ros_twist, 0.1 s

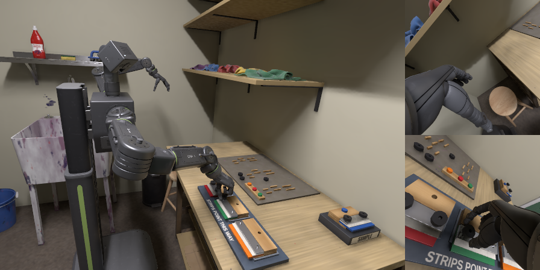R 433 -418 58, 0 0 -100, 95 -31 0, 9, tips -3 24 104, 27 53 105, 6 38 59, -8 35 52, -19 34 47. L 378 448 372, 0 0 -100, -100 0 0, 81, tips 13 10 103, 18 -89 104, 3 -90 105, -11 -90 102, -24 -88 86. Base. Camera 27 -1065 559, 39 87 -31, 92 -40 6

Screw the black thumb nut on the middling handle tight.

right_twist: {linear: {x: 0.000, y: 0.000, z: 0.000}, angular: {x: 0.00, y: 0.00, z: 0.00}}
right_gripper: {position: 0.000}
right_thumb: {thumb_x: 0.049, thumb_y: 0.050, thumb_z: -0.005}
right_index: {index_x: -0.031, index_y: -0.056, index_z: -0.019}
right_middle: {middle_x: 0.000, middle_y: 0.000, middle_z: 0.000}
right_ring: {ring_x: 0.000, ring_y: 0.000, ring_z: 0.000}
right_little: {little_x: 0.000, little_y: 0.000, little_z: 0.000}
left_twist: {linear: {x: 0.000, y: 0.000, z: 0.000}, angular: {x: 0.00, y: 0.00, z: 0.00}}
left_gripper: {position: 0.081}
left_thumb: {thumb_x: 0.000, thumb_y: 0.000, thumb_z: 0.000}
left_index: {index_x: 0.000, index_y: 0.000, index_z: 0.000}
left_middle: {middle_x: 0.000, middle_y: 0.000, middle_z: 0.000}
left_ring: {ring_x: 0.000, ring_y: 0.000, ring_z: 0.000}
left_little: {little_x: 0.000, little_y: 0.000, little_z: 0.000}
cmd_vel: {linear: {x: 0.000, y: 0.000}, angular: {z: 0.00}}
